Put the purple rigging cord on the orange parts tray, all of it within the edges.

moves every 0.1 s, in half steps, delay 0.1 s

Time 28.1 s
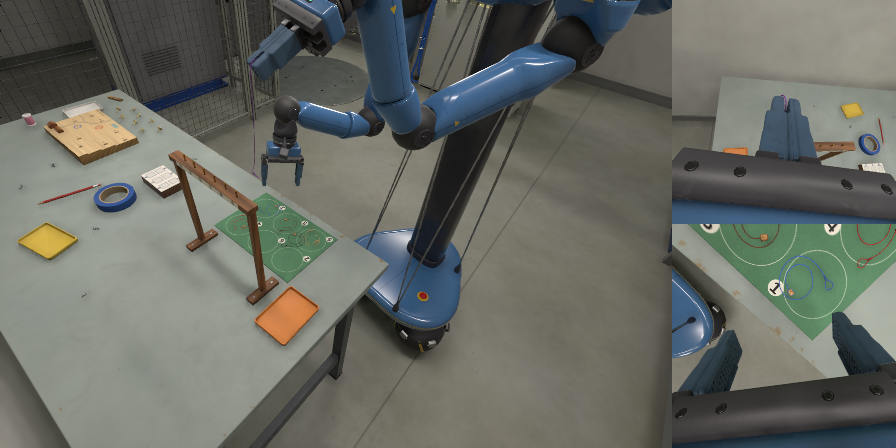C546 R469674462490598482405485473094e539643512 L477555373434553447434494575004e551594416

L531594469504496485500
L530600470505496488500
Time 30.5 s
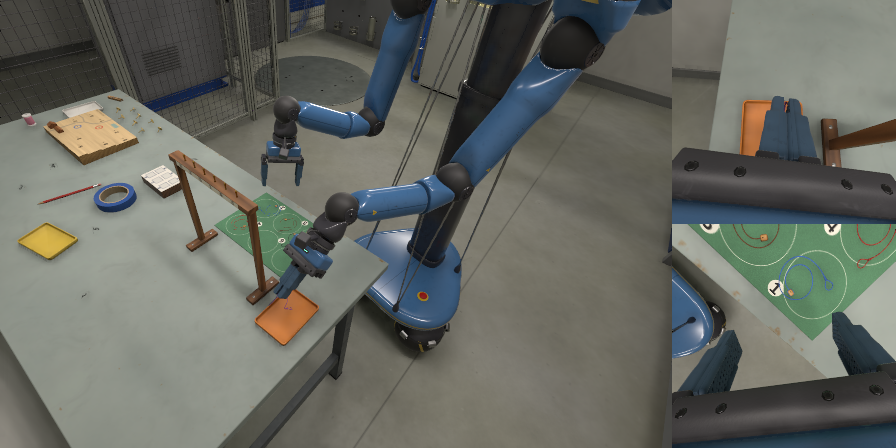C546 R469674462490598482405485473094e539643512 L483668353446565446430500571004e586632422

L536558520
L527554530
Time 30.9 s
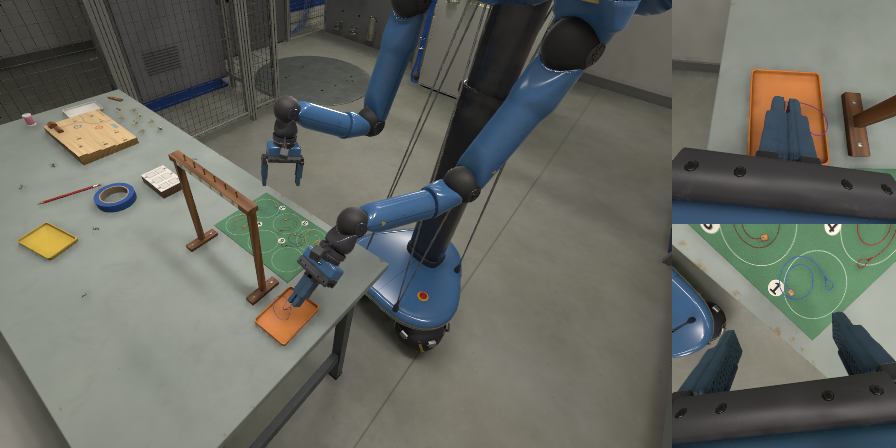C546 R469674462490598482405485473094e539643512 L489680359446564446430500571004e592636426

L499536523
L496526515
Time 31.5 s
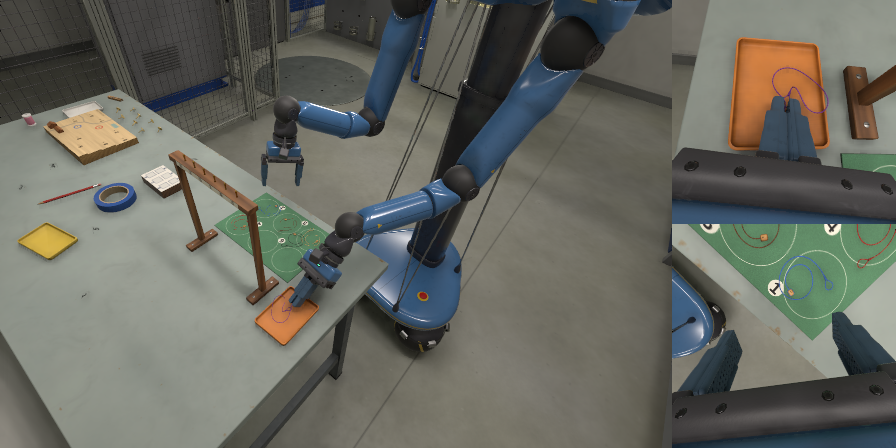C546 R469674462490598482405485473094e539643512 L488687363446564446430500571004e592636427

hold
hold
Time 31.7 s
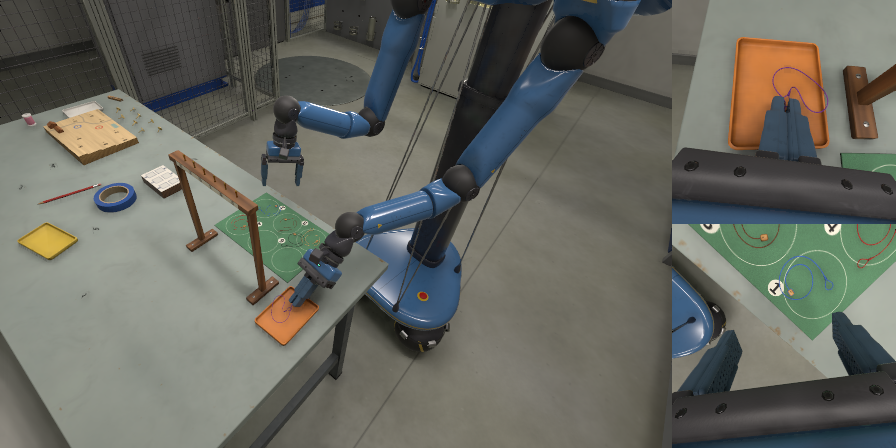C546 R469674462490598482405485473094e539643512 L488687363446564446430500571004e592636427

hold
hold
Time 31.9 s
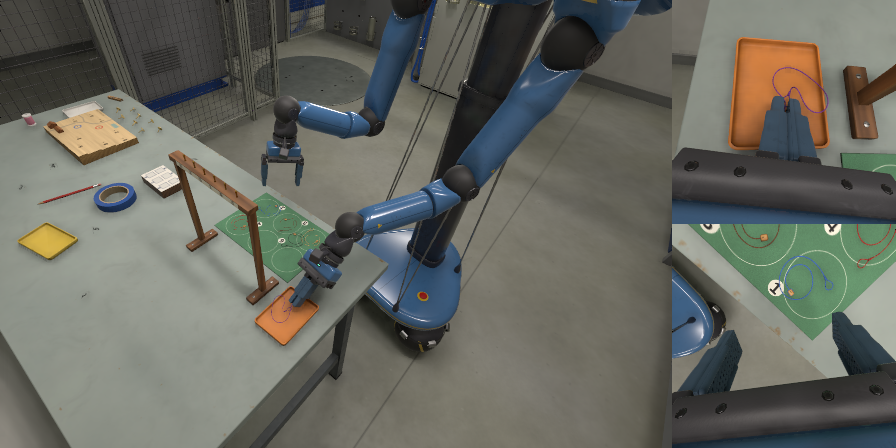C546 R469674462490598482405485473094e539643512 L488687363446564446430500571004e592636427

hold
L506498490500492500500
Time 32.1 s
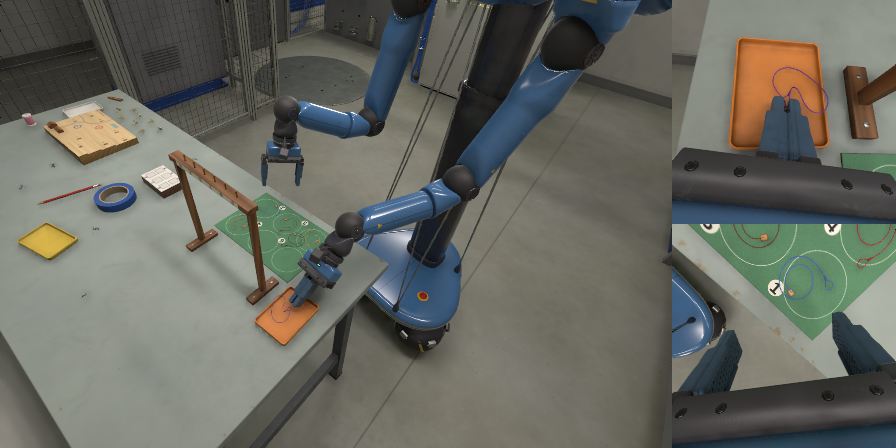C546 R469674462490598482405485473094e539643512 L488687363446564446430500571004e592636427

L511496481500484500500
L512496476500480500500
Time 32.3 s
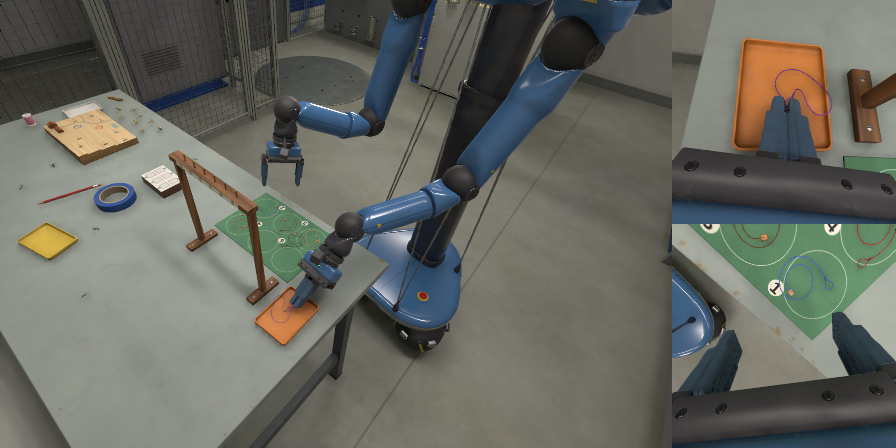C546 R469674462490598482405485473094e539643512 L489687361449565443426500567004e591636427

L511498475500478500500
L506502474500480500500
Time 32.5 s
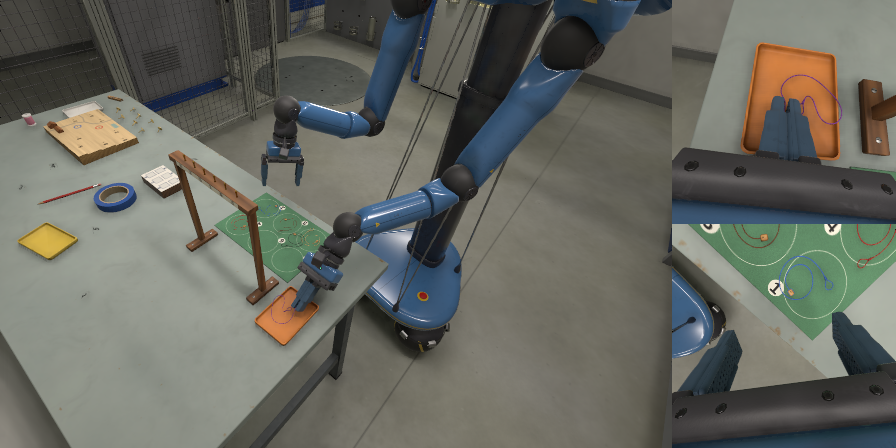C546 R469674462490598482405485473094e539643512 L491687358454565439420500561004e590635426

L502502478500482500500
L502502488
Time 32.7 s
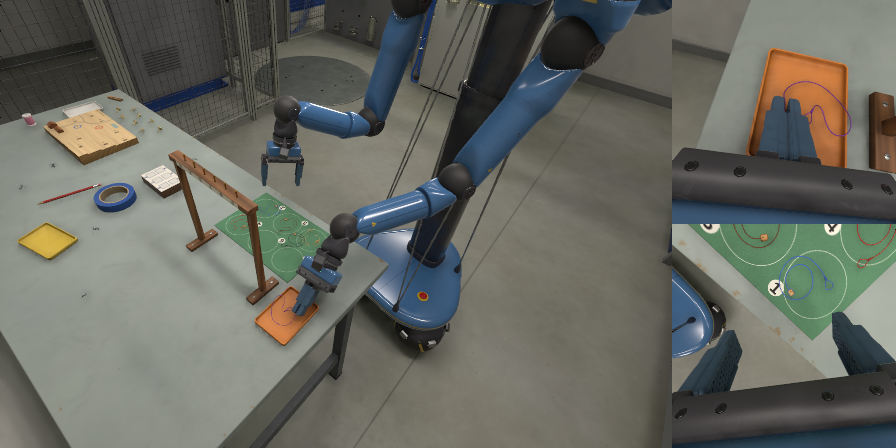C546 R469674462490598482405485473094e539643512 L491687355458564436416500555004e587633425

L500500497
hold
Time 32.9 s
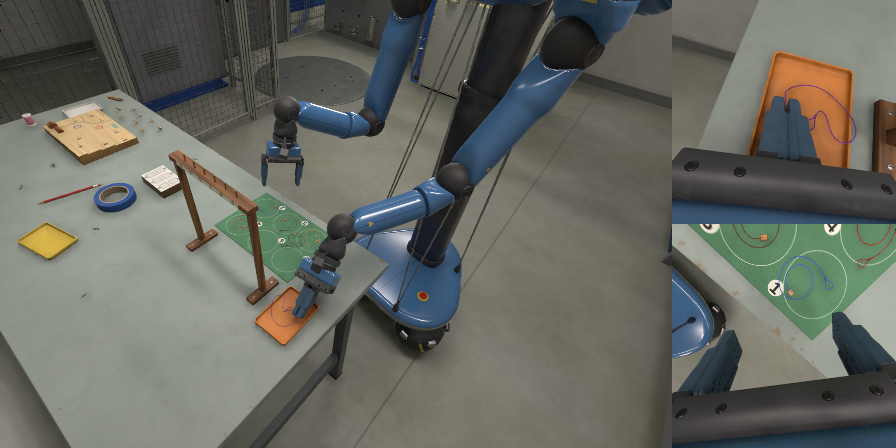C546 R469674462490598482405485473094e539643512 L491687355459565436416500554004e587633425

hold
hold
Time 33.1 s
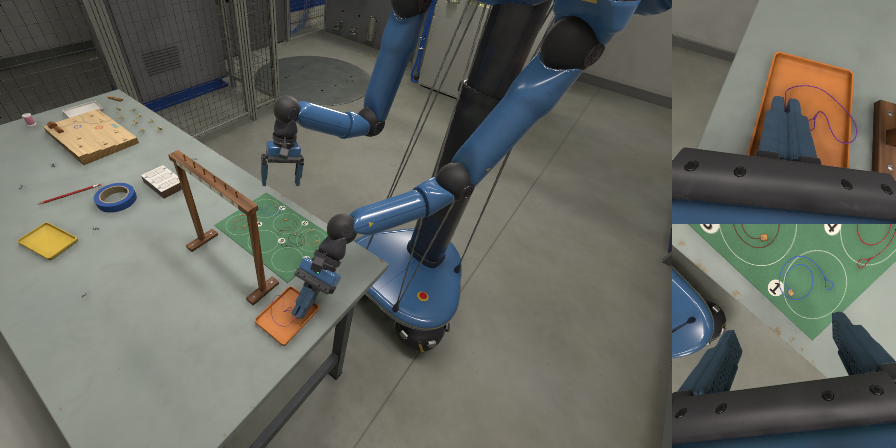C546 R469674462490598482405485473094e539643512 L491687355459565436416500554004e587633425

hold
hold
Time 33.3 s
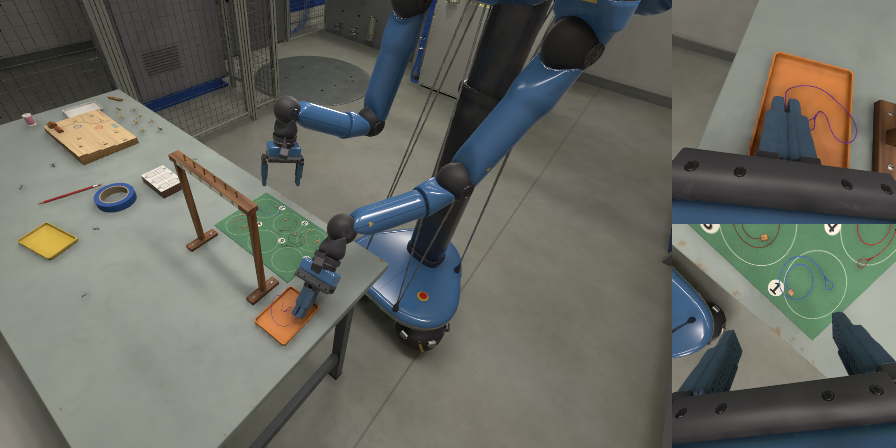C546 R469674462490598482405485473094e539643512 L491687355459565436416500554004e587633425

L500492500500498500500
L500482500
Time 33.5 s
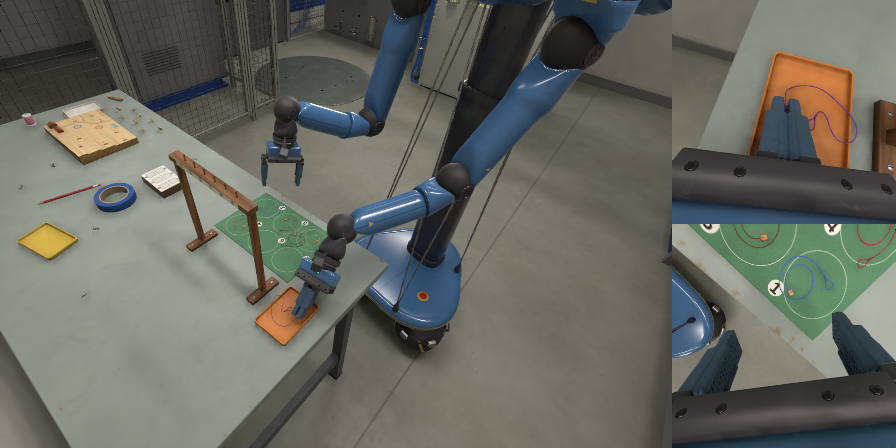C546 R469674462490598482405485473094e539643512 L491687355459565436416500554004e587633425

L499468502
L500454500
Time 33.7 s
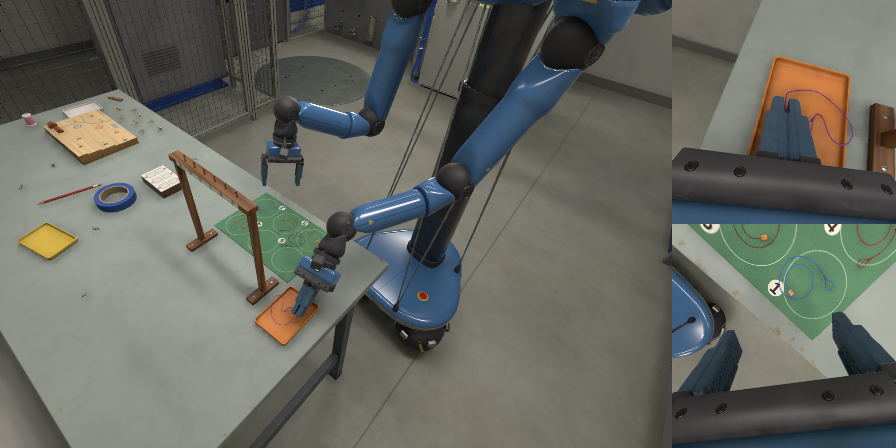C546 R469674462490598482405485473094e539643512 L491683355459565435415500553004e587633425

L501440496
L503434490
